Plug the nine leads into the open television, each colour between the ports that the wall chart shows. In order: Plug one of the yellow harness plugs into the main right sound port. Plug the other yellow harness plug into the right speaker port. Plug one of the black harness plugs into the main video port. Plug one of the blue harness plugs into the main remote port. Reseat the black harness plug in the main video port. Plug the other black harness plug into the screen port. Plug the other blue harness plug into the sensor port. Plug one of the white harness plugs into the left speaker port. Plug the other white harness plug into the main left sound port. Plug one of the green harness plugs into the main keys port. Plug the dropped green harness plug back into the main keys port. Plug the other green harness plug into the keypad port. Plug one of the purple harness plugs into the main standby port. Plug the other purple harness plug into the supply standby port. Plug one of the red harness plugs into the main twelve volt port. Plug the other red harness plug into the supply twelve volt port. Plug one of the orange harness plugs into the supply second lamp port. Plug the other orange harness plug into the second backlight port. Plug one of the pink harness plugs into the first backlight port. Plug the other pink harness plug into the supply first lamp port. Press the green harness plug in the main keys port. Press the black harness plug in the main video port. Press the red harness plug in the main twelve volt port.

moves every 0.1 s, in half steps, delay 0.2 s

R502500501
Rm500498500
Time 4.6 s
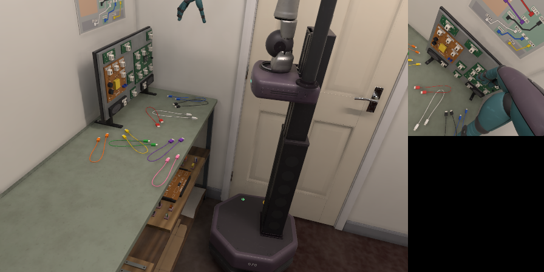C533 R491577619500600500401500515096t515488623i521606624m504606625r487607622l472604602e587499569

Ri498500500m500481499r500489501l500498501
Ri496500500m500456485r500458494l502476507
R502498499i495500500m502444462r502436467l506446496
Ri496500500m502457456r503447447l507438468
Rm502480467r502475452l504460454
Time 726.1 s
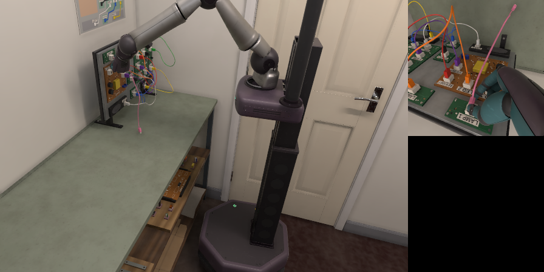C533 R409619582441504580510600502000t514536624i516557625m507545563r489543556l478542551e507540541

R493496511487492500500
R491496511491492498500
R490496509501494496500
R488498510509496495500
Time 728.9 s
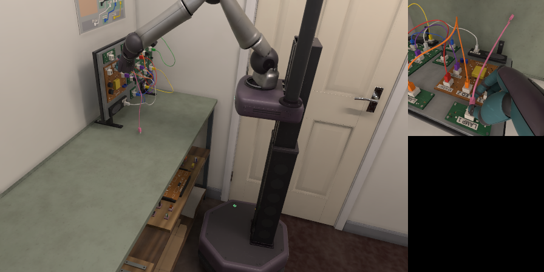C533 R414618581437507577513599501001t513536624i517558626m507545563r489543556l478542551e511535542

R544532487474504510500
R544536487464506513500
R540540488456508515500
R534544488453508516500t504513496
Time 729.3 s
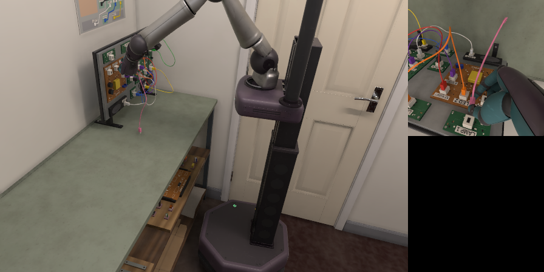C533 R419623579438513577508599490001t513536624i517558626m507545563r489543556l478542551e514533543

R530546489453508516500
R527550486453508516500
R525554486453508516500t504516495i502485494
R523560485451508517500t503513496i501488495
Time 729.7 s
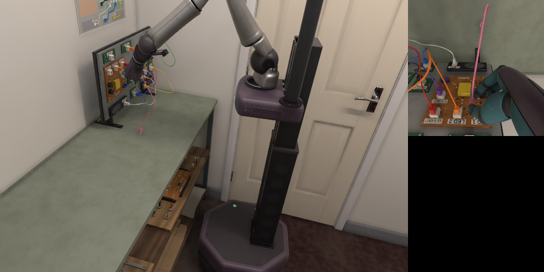C533 R424631577440527575498594465001t514536624i517558626m507545563r489543556l478542551e517530547

R521562485451508517500
R519566486451508517500
R519570486453508518500t502516495i502485495
R516576485453508518500t502513496i502488496
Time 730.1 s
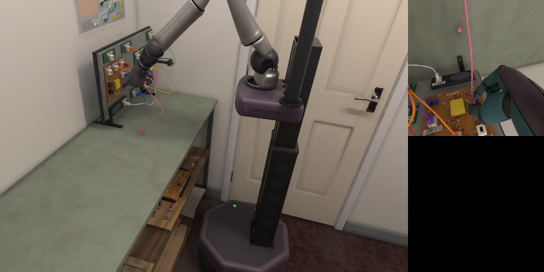C533 R427642573440541569487580441001t515536624i516558625m507545563r489543556l478542551e517530550

R516580485453506518500t502514495i502486495
R514582485453506516500t501512496i502487495
R513586488453506516500
R512588490453508516500
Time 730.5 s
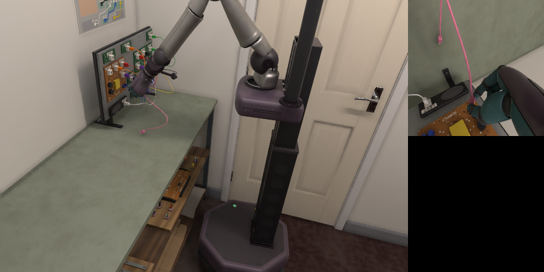C533 R429655570438552559478561424001t515536624i516559625m507545563r489543556l478542551e511535547

R514596490453508518500t502515495i503485495
R512600490451508519500t502518493i503482493
R512606490451508519500t502515495i503485495
R510610493451508519500t502518494i502482493
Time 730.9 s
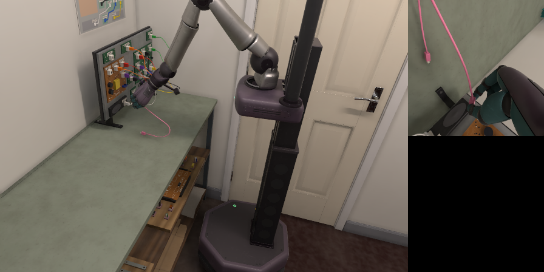C533 R430671568435560547469536412001t514536624i516558625m507545563r489543556l478542551e500546551

R513616494453508518500t503520493i504480492
R513620494455506518500t503523491i504477490
R513612494464504513500t504525489i505475488
R513598494474502510500t504526489i502474487
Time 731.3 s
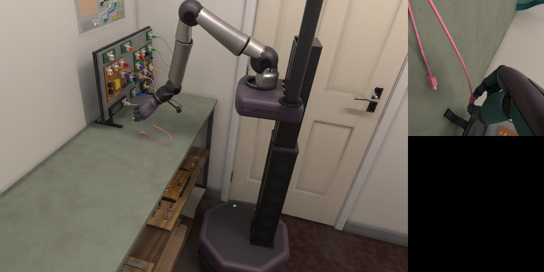C533 R431689566431564534463509408000t514537624i519558626m507545563r489543556l478542551e490565562

R511572495t506523491i502477489
R507550496t504515495i502485494
R504526499t501505499i501495499
Rt499499500i500501500
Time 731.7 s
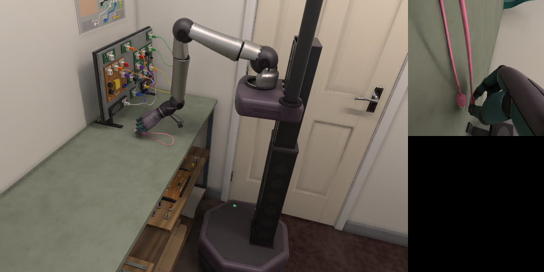C533 R433703565429564527462497408000t513536624i516558625m507545563r489543556l478542551e485581568

R502504501t500497500i500503500
R502502501t501495500i500505500
Rt504488500i500511500m500498503r500498504l501498503
Rt505487500i499511500m500499503r500499503l501497504
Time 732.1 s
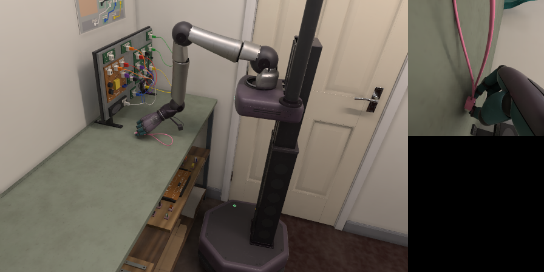C533 R433704565428564527462497408004t511534624i516561625m507545563r489543556l478542551e485582568

Rt506488499i499511499m499499507r500498506l500498504
Rt504493499i499507499m499500506r500499503l501498503
Rt504496500i499500500m500500506r501497504l501498503
Ri500496501m500500505r501498504l501499503
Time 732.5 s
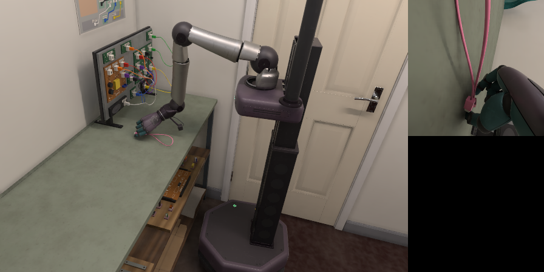C533 R433705565428564527462497408022t514522623i515573625m506544569r490541561l478539555e485583568

Rt504499501m500500502
Rt504500501m500500502r500500502
Ri500498500l500501501
Rt504501501r499501501
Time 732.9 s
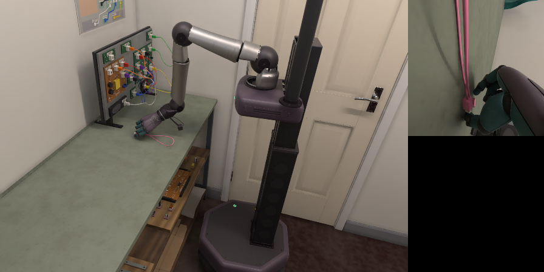C533 R433704565428564527462497408021t514521624i515570626m506543573r491539565l479538558e485582568

Rt504501501l500501501
Rt505502501r500501501
hold
Rt505502501
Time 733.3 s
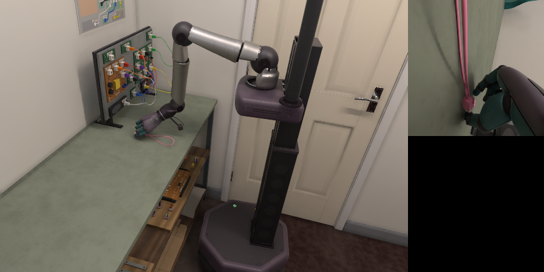C533 R433704565428564528462497408019t515522624i515569626m506543574r490540566l478539559e485582568

Rt505503501
Rt505503500
hold
R500498500498500501500t505503499
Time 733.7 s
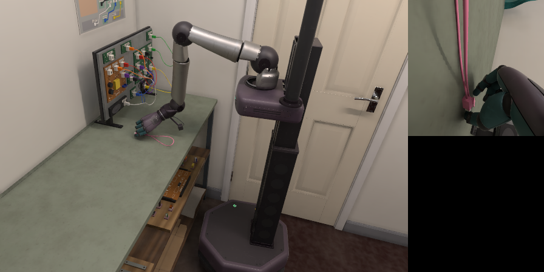C533 R433704565429564528462497408018t515523625i515569626m506543574r490540566l479539559e485582568

R500488500
R500476500498500499500t505504499
R504464499495500491500
R504456501491500484500t499500500
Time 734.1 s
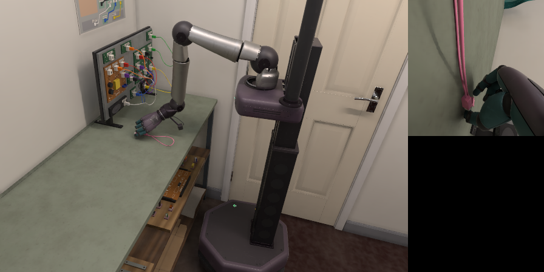C533 R433703565429565528462497408016t519525624i515569626m506543574r490540566l479539559e485581568

R506454500489500476500t496498500
R506456500488500474500
R506468498492500479500
hold
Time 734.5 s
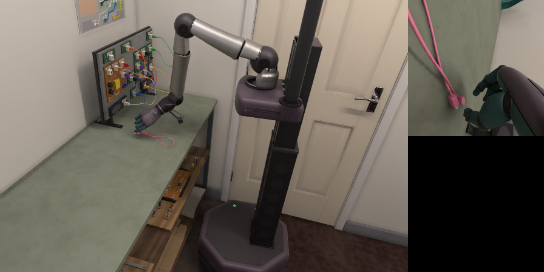C533 R434697564436573524461496408016t516525624i515569626m506543574r490540566l479539559e488571569

hold
hold
hold
hold
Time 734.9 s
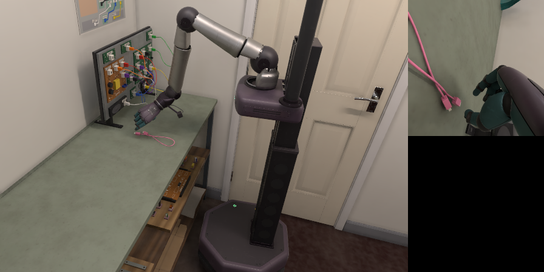C533 R434695564440577523461497408017t516525624i515569626m506543574r490540566l479539559e489568569

hold
R501498502
hold
hold
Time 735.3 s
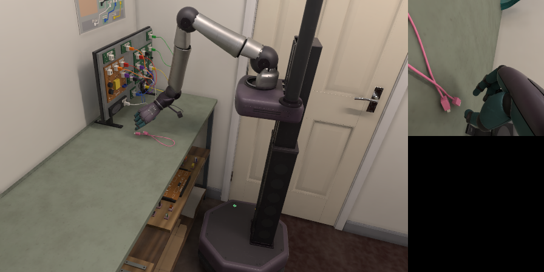C533 R434695564440577523461497408017t516525624i515569626m506543574r490540566l479539559e489568569

hold
R502498499
hold
hold
